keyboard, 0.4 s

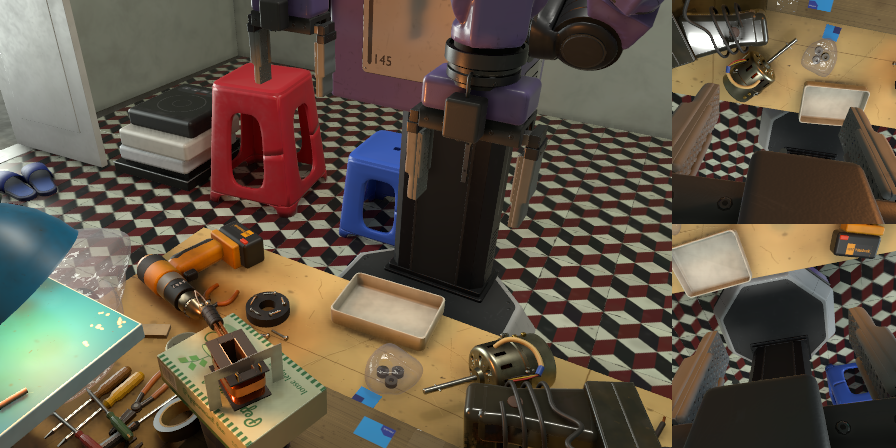R -61 277 812, 0 100 0, -86 0 52, 94. L 129 294 510, 0 100 0, -86 0 52, 94. Camera 649, 0 54 84, 100 0 0

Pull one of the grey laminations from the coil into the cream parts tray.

R> a4 f6 s16 k5 q2 j2 x24 L> a6 f3 s1 e1 x42
